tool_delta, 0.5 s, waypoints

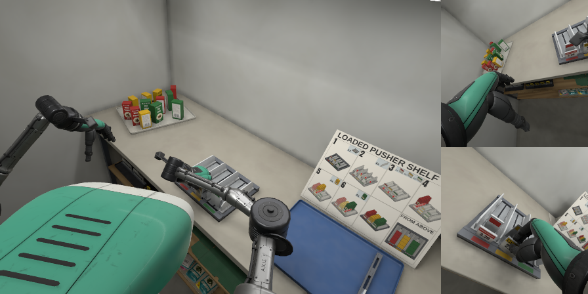R -43 711 687, 5 99 11, 70 -11 71, 0, tips 17 44 121, 19 57 127, 4 54 125, -11 43 56, -22 42 51. L -373 543 687, 0 100 0, -32 0 -95, 96, tips 15 12 123, 21 -106 124, 4 -106 125, -13 -107 122, -28 -104 102. Base. Camera 772, 4 60 80, 100 -6 0

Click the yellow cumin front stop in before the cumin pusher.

R499500498502498500500t504527485i500477490m501483491r500500500l501499500 L500497501500500500500 B500500500
